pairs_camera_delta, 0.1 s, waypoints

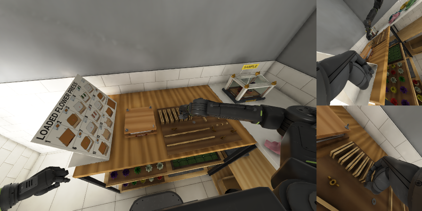R 145 69 645, 0 70 72, -23 -70 68, 0, tips 15 33 90, 17 42 91, 6 36 60, -9 34 54, -18 33 48. L -350 286 404, 30 46 84, -71 69 -13, 0, tips 17 -37 68, 15 -40 104, 5 -37 63, -9 -34 56, -19 -33 51. Base. Head -10 46. Camera 1397, 0 -70 -72

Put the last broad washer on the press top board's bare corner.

R: position x=+18 y=+5 z=+5 rotation rx=+0.0 ry=+0.0 rz=+0.1 grip=+1 thumb thumb_x=+0 thumb_y=-7 thumb_z=+1 index index_x=-1 index_y=+10 index_z=+0 middle middle_x=+0 middle_y=+0 middle_z=+0 ring ring_x=+0 ring_y=+0 ring_z=+0 little little_x=+0 little_y=+0 little_z=+1 | L: position x=+0 y=+0 z=+0 rotation rx=-0.5 ry=+0.0 rz=+0.0 grip=+1 thumb thumb_x=+0 thumb_y=+0 thumb_z=+0 index index_x=+0 index_y=+0 index_z=+1 middle middle_x=+0 middle_y=+0 middle_z=+0 ring ring_x=+0 ring_y=+0 ring_z=+0 little little_x=-1 little_y=+0 little_z=+1 | base forward=+0 left=+0 turn_left=+0.0 | head pan=+0.6 tilt=+0.0
